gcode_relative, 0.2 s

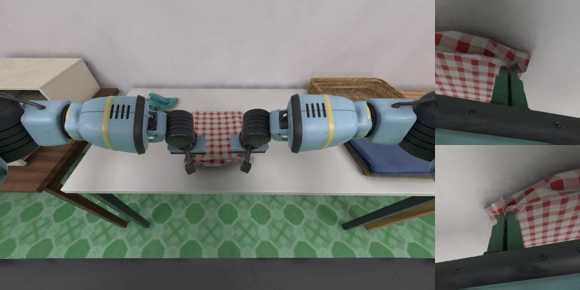R 536 -98 86, 33 -1 -94, 0 100 -1, 2. L 532 93 85, 33 1 -94, 0 100 1, 2. Base. Head 0 50. Camera 192 0 543, 64 0 -77, 0 -100 0

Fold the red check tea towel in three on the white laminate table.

T1 G91 G1 X17.0 Y0.3 Z7.0 A0.5 B7.2 C0.0 S2.4
T2 G91 G1 X17.5 Y0.3 Z6.3 A-0.1 B6.9 C0.0 S0.0
